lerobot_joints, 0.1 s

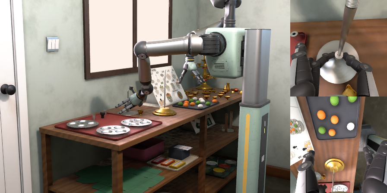R joints 126 51 -131 124 -69 12 -23, 438 -280 188, 0 0 -100, -100 0 0, 126, tips 0 -76 145, 23 103 129, 0 74 147, -23 103 129. L joints 88 25 -131 92 -11 -40 -141, 693 96 38, 75 -17 -64, -21 -98 0, 16, tips 0 18 144, 23 -89 140, 0 -15 146, -23 -78 145. Torso joints 735. Base. Camera -719 2005 532, 55 -82 -17, -83 -56 0
{"right_j1.pos": 126.3, "right_j2.pos": 51.4, "right_j3.pos": -131.0, "right_j4.pos": 124.3, "right_j5.pos": -68.9, "right_j6.pos": 11.7, "right_j7.pos": -23.1, "right_grip.pos": 100, "right_thumb_x.pos": 0.0, "right_thumb_y.pos": -75.5, "right_thumb_z.pos": 145.0, "right_index_x.pos": 23.0, "right_index_y.pos": 102.6, "right_index_z.pos": 129.2, "right_middle_x.pos": 0.0, "right_middle_y.pos": 73.6, "right_middle_z.pos": 146.7, "right_ring_x.pos": -23.0, "right_ring_y.pos": 102.6, "right_ring_z.pos": 129.2, "left_j1.pos": 88.3, "left_j2.pos": 25.1, "left_j3.pos": -131.1, "left_j4.pos": 91.7, "left_j5.pos": -11.4, "left_j6.pos": -40.5, "left_j7.pos": -140.8, "left_grip.pos": 12, "left_thumb_x.pos": 0.0, "left_thumb_y.pos": 18.5, "left_thumb_z.pos": 144.4, "left_index_x.pos": 23.0, "left_index_y.pos": -88.8, "left_index_z.pos": 140.1, "left_middle_x.pos": 0.0, "left_middle_y.pos": -14.9, "left_middle_z.pos": 146.1, "left_ring_x.pos": -23.0, "left_ring_y.pos": -78.3, "left_ring_z.pos": 144.8, "t1.pos": 735.1, "forward.pos": 0.0, "left.pos": 0.0, "turn_left.pos": 0.0}

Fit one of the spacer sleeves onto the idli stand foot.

{"right_j1.pos": 126.2, "right_j2.pos": 51.4, "right_j3.pos": -131.0, "right_j4.pos": 124.3, "right_j5.pos": -68.9, "right_j6.pos": 11.7, "right_j7.pos": -23.1, "right_grip.pos": 99, "right_thumb_x.pos": 0.0, "right_thumb_y.pos": -70.5, "right_thumb_z.pos": 145.0, "right_index_x.pos": 23.0, "right_index_y.pos": 102.6, "right_index_z.pos": 129.3, "right_middle_x.pos": 0.0, "right_middle_y.pos": 69.2, "right_middle_z.pos": 146.7, "right_ring_x.pos": -23.0, "right_ring_y.pos": 102.6, "right_ring_z.pos": 129.3, "left_j1.pos": 88.1, "left_j2.pos": 25.0, "left_j3.pos": -131.2, "left_j4.pos": 91.5, "left_j5.pos": -11.2, "left_j6.pos": -40.4, "left_j7.pos": -140.9, "left_grip.pos": 1, "left_thumb_x.pos": 0.0, "left_thumb_y.pos": 14.0, "left_thumb_z.pos": 142.9, "left_index_x.pos": 23.0, "left_index_y.pos": -88.3, "left_index_z.pos": 140.8, "left_middle_x.pos": 0.0, "left_middle_y.pos": -7.4, "left_middle_z.pos": 143.6, "left_ring_x.pos": -23.0, "left_ring_y.pos": -78.4, "left_ring_z.pos": 144.7, "t1.pos": 735.1, "forward.pos": -0.1, "left.pos": 0.1, "turn_left.pos": 0.0}
